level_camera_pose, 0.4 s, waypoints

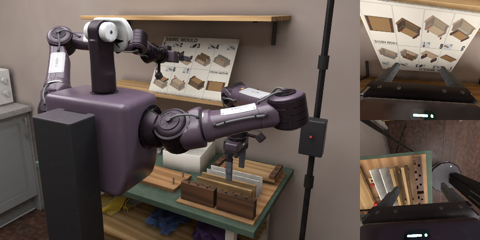R 198 545 1120, 0 100 0, -51 0 -86, 110. L -15 199 1546, 50 21 84, -86 0 51, 110. Base. Camera 1588, 0 30 95, 100 0 0
R549636530500600500449500414110 L496550637550521584414500551110 B500500500

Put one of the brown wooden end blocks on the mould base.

R550639530499600500449499414095 L493557633556528578419498559110
